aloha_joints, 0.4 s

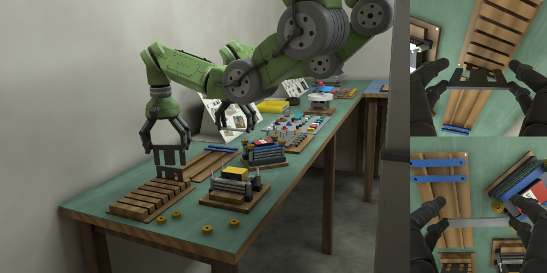R joints 3 -29 64 66 135 127 -49, 434 -217 128, 0 0 -100, -100 -1 0, 91, tips 18 -54 146, 18 53 146, -18 54 146, -18 -54 146. L joints -12 -9 53 61 48 -132 -101, 498 110 149, 1 0 -100, 95 32 1, 84, tips 18 50 146, 18 -50 147, -18 -54 146, -18 54 146. Torso joints 832. Base. Camera -119 898 464, 50 -82 -28, -86 -50 -7
[-0.208, -0.150, 0.918, 1.070, 0.845, -2.309, -1.759, 0.67, 0.018, 0.050, 0.146, 0.018, -0.050, 0.147, -0.018, -0.054, 0.146, -0.018, 0.054, 0.146, 0.055, -0.507, 1.123, 1.159, 2.357, 2.212, -0.852, 0.72, 0.018, -0.054, 0.146, 0.018, 0.053, 0.146, -0.018, 0.054, 0.146, -0.018, -0.054, 0.146, 0.832, 0.000, 0.000, 0.000]

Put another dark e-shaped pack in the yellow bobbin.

[-0.334, -0.479, 1.194, 1.100, 0.830, -2.285, -0.804, 0.72, 0.018, 0.053, 0.146, 0.018, -0.053, 0.147, -0.018, -0.045, 0.147, -0.018, 0.045, 0.147, 0.055, -0.504, 1.122, 1.157, 2.357, 2.212, -0.851, 0.73, 0.018, -0.054, 0.146, 0.018, 0.054, 0.146, -0.018, 0.046, 0.147, -0.018, -0.045, 0.147, 0.832, 0.000, 0.000, 0.000]
